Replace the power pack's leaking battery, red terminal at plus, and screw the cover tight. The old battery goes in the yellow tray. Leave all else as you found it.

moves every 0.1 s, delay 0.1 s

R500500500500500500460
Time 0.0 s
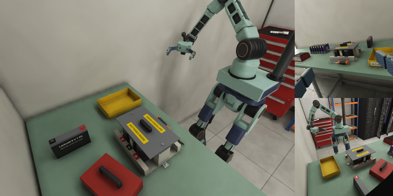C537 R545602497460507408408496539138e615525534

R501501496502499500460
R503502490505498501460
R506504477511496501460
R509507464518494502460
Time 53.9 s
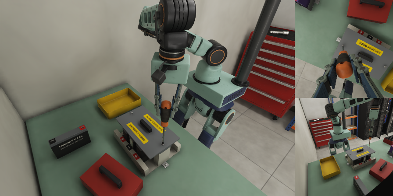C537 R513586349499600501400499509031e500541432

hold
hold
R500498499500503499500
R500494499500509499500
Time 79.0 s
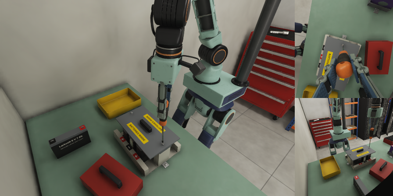C537 R511584348500600500445499416031e543500429

R503499503501561501500
R503499502501560501500
R503500501500555501500
R501503501500535500500e503499500
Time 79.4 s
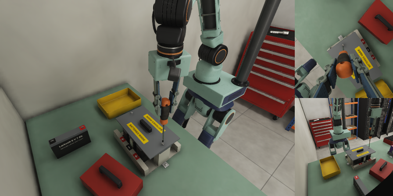C537 R513583349500600500400500490031e549498427

R501505501500513500500
R499506500
R500504500500500500500
hold
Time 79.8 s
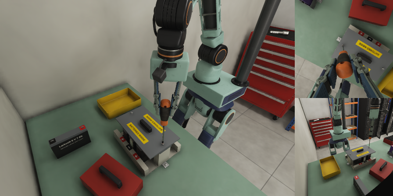C537 R513585349500600500401500511031e548498427

hold
R499501499500476500500
R497501499500452500500
R496501498500443499500
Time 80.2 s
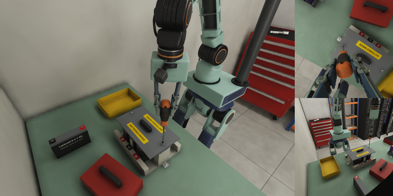C537 R513585349499600500401499488031e547498427

R497501498500442499500e486505504
R498501497500442500500
R498501497499442500500
R499501496500443499500e485506504
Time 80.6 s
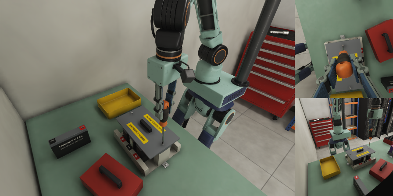C537 R512585348500600500444500417031e542500429

R499501496500442499500e483507504
R500501496499443499500e484507504
R501501497499447500500e486507504
R500501498499466500500
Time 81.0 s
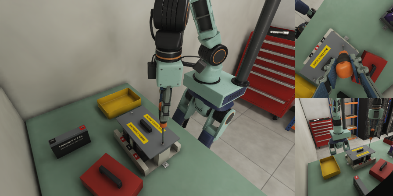C537 R512585346500600500525500403031e535503430

R499501499500487500500
R499501499
hold
hold
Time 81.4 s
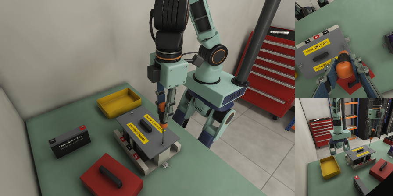C537 R512585346500600500545500411031e534504430

Re506496500
Re511494498
Re513494497
R500498500499502501500
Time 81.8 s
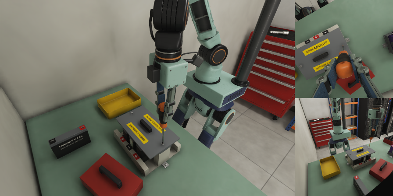C537 R512585346501600500545500410031e537503429

R500492500499505501500e511495499
R500489501500505500500e510495499
R501490501500504500500
R506493508498507499500
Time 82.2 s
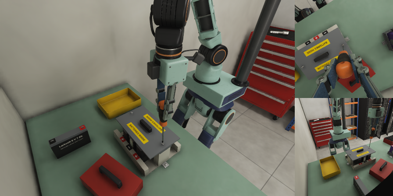C537 R512582346500600500540500408031e541501429

R512494518496513497500
R521495530495521494500
R527499540494528491500
R530504545493533489500
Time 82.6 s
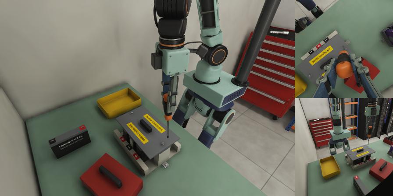C537 R518581356506600493516492402031e556493440

R531509547494535488500
R527517542496533486500
R520528537496533485500
R512539531497532484500
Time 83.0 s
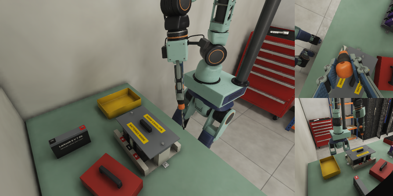C537 R530587375516596477464485408031e581489445

R505547525498530483500
R501550519499526485500
R500548515500521488500
R500541512500514492500
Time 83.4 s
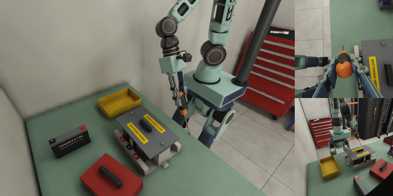C537 R532607385526590465427495432031e568490447

R498534510500508495500
R493528512
R490523515501501500500
R488521517
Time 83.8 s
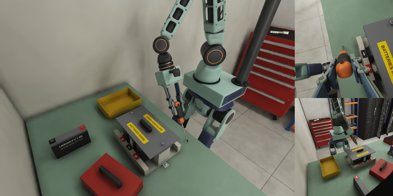C537 R530621390529588462420500440031e554492449

R487524518e473510510
R488527517
R488526516
R490526514
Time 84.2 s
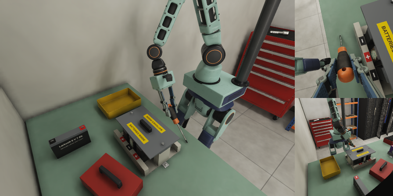C537 R524631397529588462420500440031e541498454

R491527513
R492526510
R494524508
R496522505
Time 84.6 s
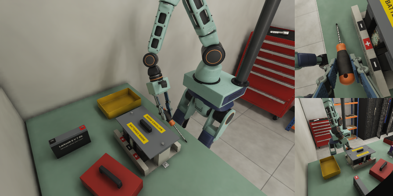C537 R520643402529588462420500440031e529505457

R497519504502500502500
R498514503
R499509501
R500504501
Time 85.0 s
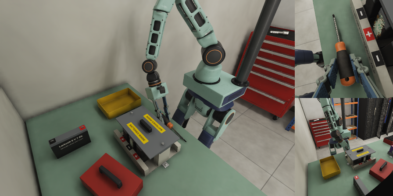C537 R519650404528589463420500440031e524509457

hold
hold
R500501500500500499524
hold
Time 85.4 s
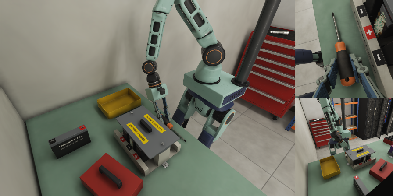C537 R519651404527589463420500440031e523509458

R500500500
hold
hold
hold
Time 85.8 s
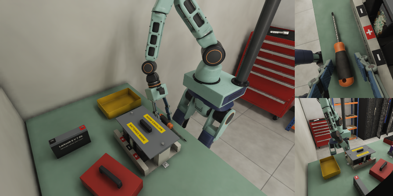C537 R519651404528588463420500440055e523509457

R500499500
R500495500
R500489500
R500481500499499501500
R500472499499497503537
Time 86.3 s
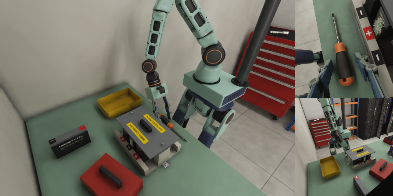C537 R519647404528588463420500440055e528506457

R498466498499492507500
R497463496498486512500
R497464494497480517500
R496464493497475520500
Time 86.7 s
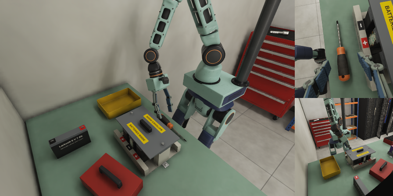C537 R518633403521591464431488429083e548495454

R494467491499473521500
R492471487500472522500
R489477481501471522500
R486482476502471521500
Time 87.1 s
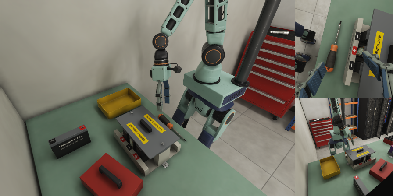C537 R516619398504595469472471409092e568490448

R483486473504471520500
R482489471505472520500
R482490470506472520500
R482490470507473520500
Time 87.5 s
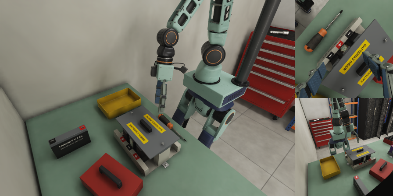C537 R509613386487596473522477405092e569490446

R484492472508476518500
R486495476507479515500
R490497483505485510500
R494499490503491506500
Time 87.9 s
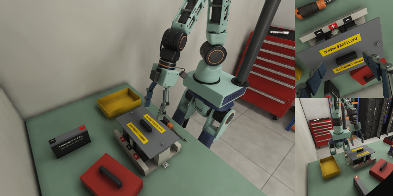C537 R503610375473593477557496418092e564490444

hold
R499500500
hold
hold
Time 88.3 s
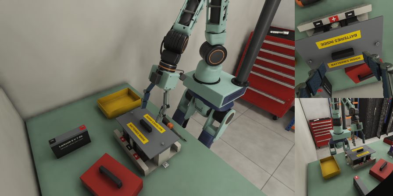C537 R502610373471593477561500420092e564491444

hold
R500501500
R499503499
R497507498
R495513497500499501500e481504498
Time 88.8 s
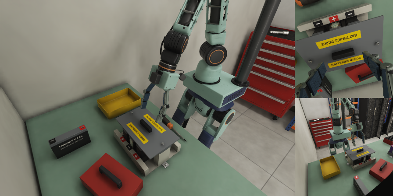C537 R501611373471593477560499420092e562491444

R493519496
R492522496
R493522496
R495518496
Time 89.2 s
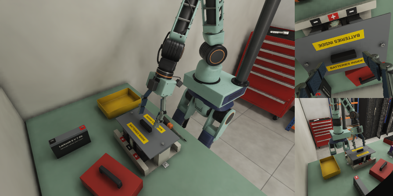C537 R498619371470593477561500421092e551494441

R496513497
R497507498500500500500
R498503499
hold
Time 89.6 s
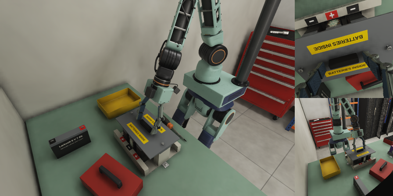C537 R497624370470593477561500421092e548495438

R500501500
hold
R500500500500500500460
R500499500500500500460
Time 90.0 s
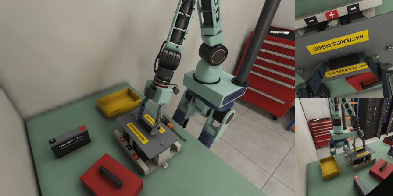C537 R497624370470593477561500421092e548496438

R500500500500500500460
R500500500500500500460
R500500500500500500490
R500500500500500500490
